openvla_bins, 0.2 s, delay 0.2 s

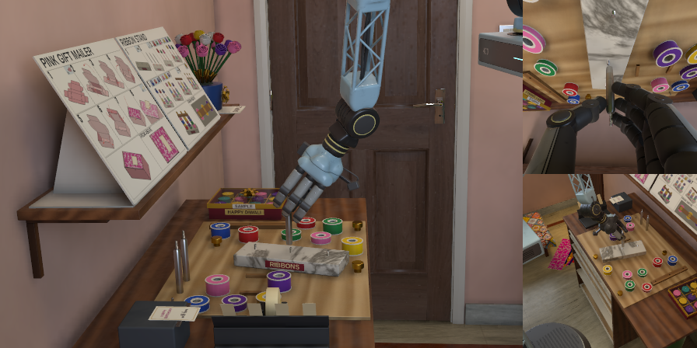R 72 78 1753, -53 76 37, -32 22 -92, 12, tips 0 -17 176, 30 11 177, 0 18 179, -30 11 177. Camera 680, -4 -97 -25

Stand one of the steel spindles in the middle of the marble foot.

128 128 128 128 128 128 0 128 128 128 128 128 128 128 128 128 128 128 128
